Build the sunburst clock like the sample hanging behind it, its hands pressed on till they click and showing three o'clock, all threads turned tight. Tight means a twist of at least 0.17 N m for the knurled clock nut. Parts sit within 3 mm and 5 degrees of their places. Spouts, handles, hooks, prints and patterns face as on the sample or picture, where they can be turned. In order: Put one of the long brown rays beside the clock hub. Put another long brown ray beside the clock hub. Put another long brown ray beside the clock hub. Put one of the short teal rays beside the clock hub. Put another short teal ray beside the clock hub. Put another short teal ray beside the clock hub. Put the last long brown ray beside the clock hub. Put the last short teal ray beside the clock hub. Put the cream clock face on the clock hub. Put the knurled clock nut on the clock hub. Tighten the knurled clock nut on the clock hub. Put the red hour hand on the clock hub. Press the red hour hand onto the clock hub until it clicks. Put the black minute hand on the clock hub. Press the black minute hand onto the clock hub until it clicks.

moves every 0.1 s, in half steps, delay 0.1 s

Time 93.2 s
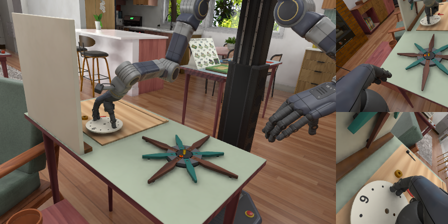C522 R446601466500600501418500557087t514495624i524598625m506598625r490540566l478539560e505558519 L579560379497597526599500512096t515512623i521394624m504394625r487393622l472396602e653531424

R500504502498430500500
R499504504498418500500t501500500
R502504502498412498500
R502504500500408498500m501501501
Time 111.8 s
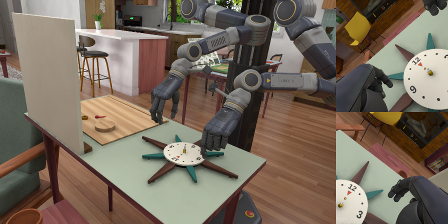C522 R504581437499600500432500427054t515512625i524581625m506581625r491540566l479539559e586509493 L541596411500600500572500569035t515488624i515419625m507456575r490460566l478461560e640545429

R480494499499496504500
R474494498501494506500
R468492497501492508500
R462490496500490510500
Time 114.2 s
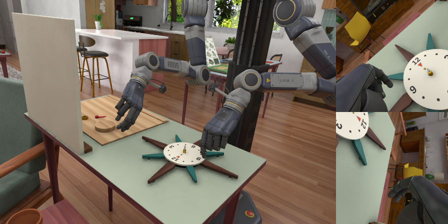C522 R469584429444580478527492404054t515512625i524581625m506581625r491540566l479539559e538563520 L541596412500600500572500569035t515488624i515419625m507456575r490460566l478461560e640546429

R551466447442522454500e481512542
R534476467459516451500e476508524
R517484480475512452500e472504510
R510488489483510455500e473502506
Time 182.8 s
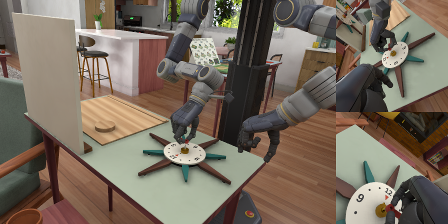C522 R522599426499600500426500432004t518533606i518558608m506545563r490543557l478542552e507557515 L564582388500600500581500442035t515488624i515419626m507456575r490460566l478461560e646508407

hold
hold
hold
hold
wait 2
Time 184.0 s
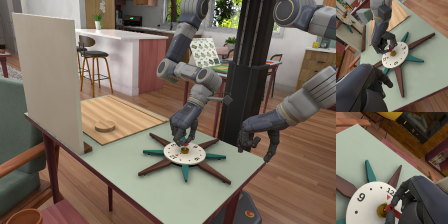C522 R521601426500600500427500431004t518533606i518558608m506545563r490543557l478542552e507558517 L564582389500600500581500442035t515488624i515419626m507456575r490460566l478461560e646508407

R500504502
R500506502
R500510502
R500510502
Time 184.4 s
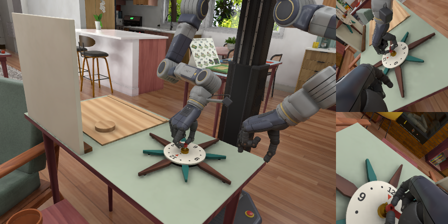C522 R521603426500600500427500431004t518533606i518558608m506545563r490543557l478542552e507558517 L564582388500600500581500442035t515488624i515419626m507456575r490460566l478461560e646508407

R499506504
R499504504
hold
hold
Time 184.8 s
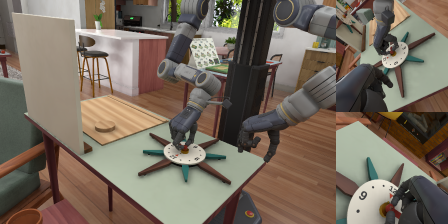C522 R521604426500600500427500431004t518533606i518558608m506545563r490543557l478542552e508558517 L564582389500600500581500442035t515488624i515419626m507456575r490460566l478461560e646508407

R499500504t500502499i501496498
Rt500501500i500499500
Rt500499500i500501500
Rt500497500i500502500
Rt500496501i500503500
R500498502t500495501i500504500
R500492502t500498500i499505500m500499505r500499502l500500502
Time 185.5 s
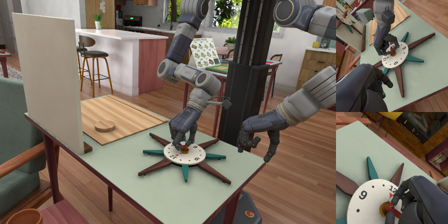C522 R521604426500600500427500431008t518530607i519561608m506545563r490543557l478542552e508558517 L564582389500600500581500442035t515488624i515419626m507456575r490460566l478461560e646508407

R500488502m500498507r500498506l501498505
R504486501t499500500m500498508l500499503
R506486501t499500500m500500506r500499503l501497504
R506492501m500500504r500500502l501498503
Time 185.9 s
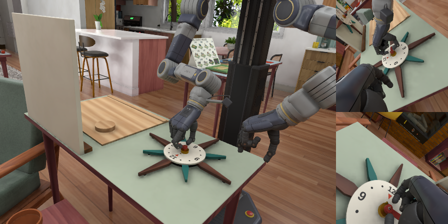C522 R521602426500600500427500431011t518528607i518566608m506543571r490541562l478540555e507558516 L564582389500600500581500442035t515488624i515419626m507456575r490460566l478461560e646508407

Rr500500502l501499503
Rr500500502
Rm500500501r500500502
Rt500504500i500496500r500500502l500500501
R500498502t500505500i500495500
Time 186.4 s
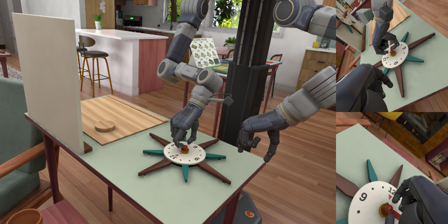C522 R522601426500600500427500431011t517528607i518566608m506543574r490541565l479539559e507558516 L564582388500600500581500442035t515488624i515419626m507456575r490460566l478461560e646508407

R500496502i500495500
Ri500495500
Rt500501500i501495500
Rt500502500
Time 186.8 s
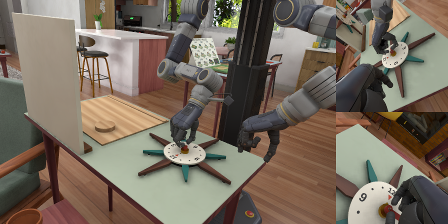C522 R522601426500600500427500431004t517533607i518560608m506543574r490541566l479539559e507558516 L564582388500600500581500442035t515488624i515419626m507456575r490460566l478461560e646508407

Rt500503500
Rt500503500
Rt500500499
Rt500501498i500497498m500500499r500500499
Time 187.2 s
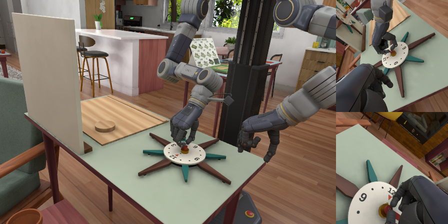C522 R522601426500600500427500431000t517536606i519557608m506543574r490541566l479539559e507558516 L564582388500600500581500442035t515488624i515419626m507456575r490460566l478461560e646508407

Rt500502500i500499500m500501500r500499500
R500500502t500502499i500497499
Rt501505498i501495498m500500497r500500498l500501498
Rt500500501i500501500m500500501r500500501l500501500
Rm500500501r500500501l500500501
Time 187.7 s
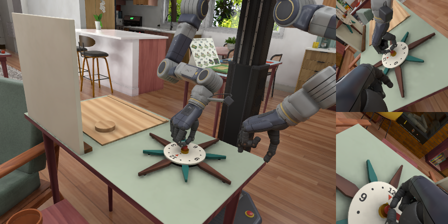C522 R522601426500600500427500431000t517538605i519554607m507544573r490540565l479539559e507558516 L564582388500600500581500442035t515488624i515419626m507456575r490460566l478461560e646508407

hold
hold
R500502502
hold
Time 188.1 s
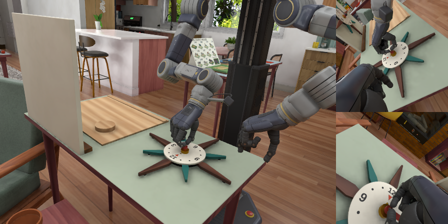C522 R522601426500600500427500431000t517538607i519556607m507544574r490540566l478539560e507558516 L564582389500600500581500442035t515488624i515419626m507456575r490460566l478461560e646508407

R501504504
R501506504
R500504502
hold
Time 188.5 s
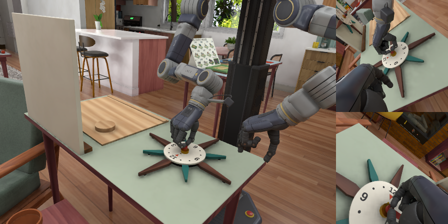C522 R522602426500600500427500431000t517538606i519556607m507544574r490540566l478539560e508558516 L564582389500600500581500442035t515488624i515419626m507456575r490460566l478461560e646508407

hold
R499506504i499501501
R499508504
R499508504
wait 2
